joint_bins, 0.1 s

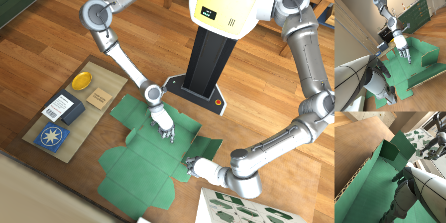R joints 76 39 -117 102 7 -21 68, 567 -12 13, 18 -5 -98, 32 95 1, 74, tips 9 -11 132, 16 113 134, 6 47 80, -11 43 72. L joints 63 50 -63 76 120 -62 -67, 689 186 129, 0 -14 -99, 2 99 -14, 15, tips 16 -29 123, 18 -72 123, 7 -47 80, -11 -43 71. Torso joints 753. Base. Camera 952 108 989, -45 -14 -88, -44 89 9

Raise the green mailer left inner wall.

128 128 128 128 128 128 128 147 128 128 128 128 128 128 128 128 128 128 128 128 124 122 128 119 127 129 121 38 128 128 128 128 128 128 128 128 128 128 128 128 129 128 128 128
